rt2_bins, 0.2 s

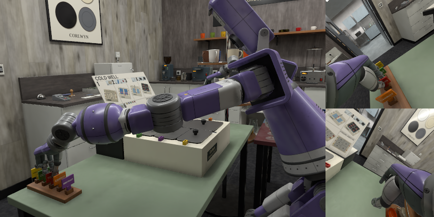R 434 -401 243, 17 -2 -99, 98 -9 17, 32, tips 16 15 124, 15 80 125, 6 44 75, -10 40 66. L 646 555 68, 12 0 -99, -99 -4 -12, 1, tips 15 -37 125, 25 -52 126, 6 -53 126, -10 -40 66. Base. Camera -66 983 426, 51 -84 -19, -85 -52 -2

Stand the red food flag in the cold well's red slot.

0 128 128 128 128 128 128 170 128 128 128 128 128 128 128 128 128 128 128 128 128 128 137 128 128 128 255 129 120 125 127 130 127 128 131 127 128 128 126 128 128 128
